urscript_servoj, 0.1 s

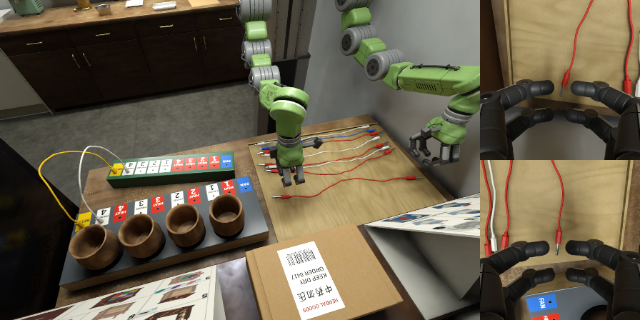R joints 5 27 45 44 62 -143 56, 643 -222 973, 9 8 -99, 99 -5 9, 16, tips 18 -19 130, 18 14 129, -18 14 129, -18 -14 130. L joints 4 35 35 44 56 -137 52, 673 219 974, 12 -7 -99, -99 -6 -11, 17, tips 18 19 130, 18 -14 129, -18 -14 129, -18 14 129. Torso joints 709. Base. Camera 1037 -430 1544, -66 10 -75, 19 98 -4
servoj([0.0854, 0.4664, 0.7869, 0.7611, 1.0758, -2.4909, 0.9806]) # right
rq_move(222) # right
set_thumb([0.018, -0.019, 0.130]) # right
set_index([0.018, 0.014, 0.129]) # right
set_middle([-0.018, 0.014, 0.129]) # right
set_ring([-0.018, -0.014, 0.130]) # right
servoj([0.0699, 0.6107, 0.6152, 0.7625, 0.9820, -2.3836, 0.9104]) # left
rq_move(221) # left
set_thumb([0.018, 0.019, 0.130]) # left
set_index([0.018, -0.014, 0.129]) # left
set_middle([-0.018, -0.014, 0.129]) # left
set_ring([-0.018, 0.014, 0.129]) # left
set_torso([0.709])
set_base([0.000, 0.000, 0.0000])

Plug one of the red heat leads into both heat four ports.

servoj([0.0827, 0.5125, 0.6987, 0.7665, 0.9727, -2.4579, 0.8952]) # right
rq_move(229) # right
set_thumb([0.018, -0.016, 0.130]) # right
set_index([0.018, 0.013, 0.129]) # right
set_middle([-0.018, 0.013, 0.129]) # right
set_ring([-0.018, -0.014, 0.129]) # right
servoj([0.0654, 0.6697, 0.5375, 0.7269, 0.9018, -2.3714, 0.8288]) # left
rq_move(224) # left
set_thumb([0.018, 0.017, 0.130]) # left
set_index([0.018, -0.015, 0.130]) # left
set_middle([-0.018, -0.015, 0.129]) # left
set_ring([-0.018, 0.015, 0.129]) # left
set_base([0.000, 0.000, 0.0002])
